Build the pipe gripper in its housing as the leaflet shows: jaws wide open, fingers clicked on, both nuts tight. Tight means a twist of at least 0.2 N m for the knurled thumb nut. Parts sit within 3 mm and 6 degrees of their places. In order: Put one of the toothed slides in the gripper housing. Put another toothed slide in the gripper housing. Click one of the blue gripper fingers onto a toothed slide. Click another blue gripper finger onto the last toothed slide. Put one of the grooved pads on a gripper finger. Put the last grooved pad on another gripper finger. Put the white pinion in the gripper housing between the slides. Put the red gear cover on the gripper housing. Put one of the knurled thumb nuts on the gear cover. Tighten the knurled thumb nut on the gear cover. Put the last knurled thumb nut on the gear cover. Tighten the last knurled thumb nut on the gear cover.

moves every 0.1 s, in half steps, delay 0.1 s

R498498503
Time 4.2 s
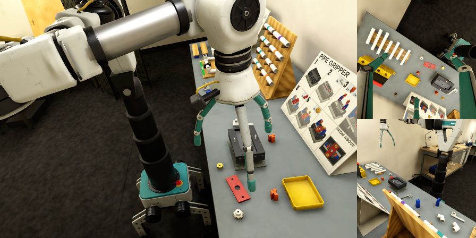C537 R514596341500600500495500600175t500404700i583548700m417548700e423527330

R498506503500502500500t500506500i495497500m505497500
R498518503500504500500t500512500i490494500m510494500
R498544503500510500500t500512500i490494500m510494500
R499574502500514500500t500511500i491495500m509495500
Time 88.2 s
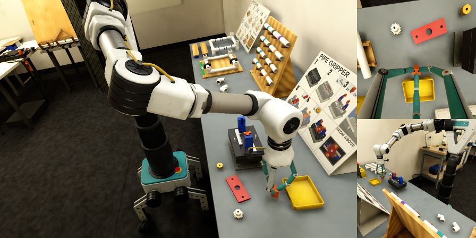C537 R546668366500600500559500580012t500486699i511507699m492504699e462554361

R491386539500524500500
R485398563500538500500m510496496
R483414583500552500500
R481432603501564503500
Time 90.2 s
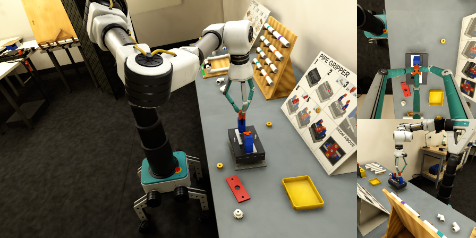C537 R534639431500600500588500452012t500486698i512506700m493505699e471556365

hold
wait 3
R497498501501502498500
R497500501502504497500t500506499i488494496m508495497
R497502501503506495500
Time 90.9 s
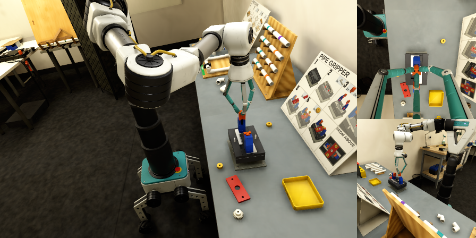C537 R534639431500600500587500451012t500486698i512506700m493505699e471556365

R496502502504506493500
R496506502
R498508503
R498508503
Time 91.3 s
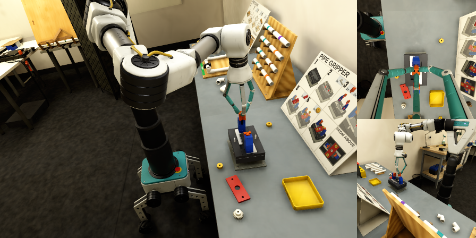C537 R534640431503600502586498449012t500486699i511507700m492504699e469555364

R499508502
hold
hold
hold
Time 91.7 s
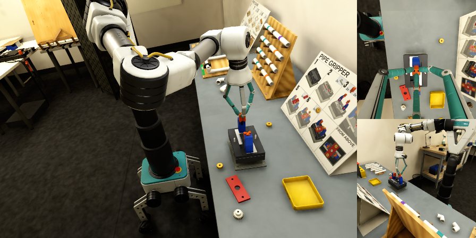C537 R534641431503600502586498449012t500486699i511507700m492504699e469556364

hold
R498502503e499492497
R498508503499500502500
R498514503498498503500
R498518503497496505500
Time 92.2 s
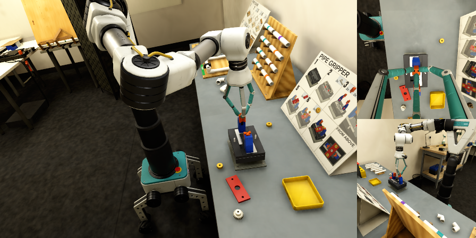C537 R534643431503600502586499449012t500486699i511507700m492504699e470556365

R498518503
R498514503498496503500
R499508502
Rt500505498i492495496m507497497
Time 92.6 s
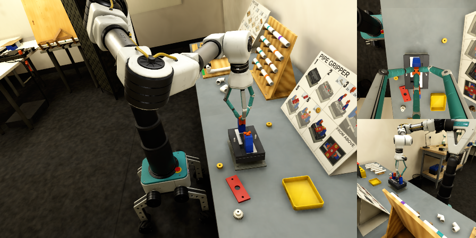C537 R534646431500600501587500451012t500486699i511507700m492504699e471557366

Rt500502499i497498499m502499499
Rt500499500i501500500m499500500
Rt500498500i501501500m499501500
Rt500498500i502501500m498501500
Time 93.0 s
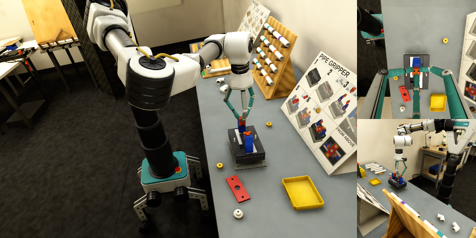C537 R534646431500600501587500451014t500485699i513507700m491505699e471557366

Rt500498500i502501500m498501500
Rt500495500i505503500m494504500
Ri505503500m492505500
hold
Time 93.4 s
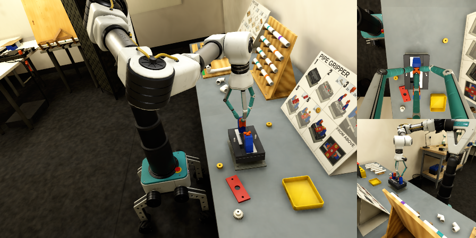C537 R534646431500600501587500451026t500480699i517510700m485508699e471557366

hold
hold
hold
R496486502
R496472500
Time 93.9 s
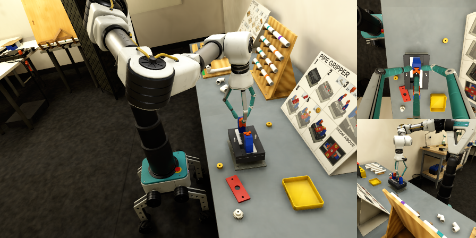C537 R534646431500600501587500451030t500479699i519511700m482511699e471557366

R493450489
R490440473498498499500
R483452450498496499500
R477478430496496500500
